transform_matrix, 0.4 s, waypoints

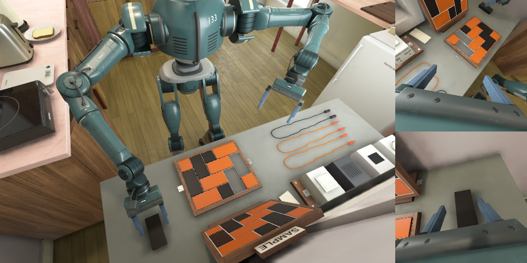R 676 -280 55, 70 13 -71, 18 -98 0, 74. L 421 238 189, 40 -50 -77, -78 -62 0, 110. Base. Camera 807 -175 739, -55 15 -82, 25 97 1
right matrix: 0.695 0.181 0.696 0.676 0.130 -0.983 0.127 -0.280 0.707 0.002 -0.707 0.055; gripper: 0.074
left matrix: 0.478 -0.783 0.397 0.421 -0.601 -0.622 -0.502 0.238 0.640 0.001 -0.768 0.189; gripper: 0.110
base: 0.000 0.000 0.000

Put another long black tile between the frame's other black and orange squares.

right matrix: 0.699 0.151 0.699 0.684 0.108 -0.989 0.105 -0.283 0.707 0.002 -0.707 0.040; gripper: 0.069
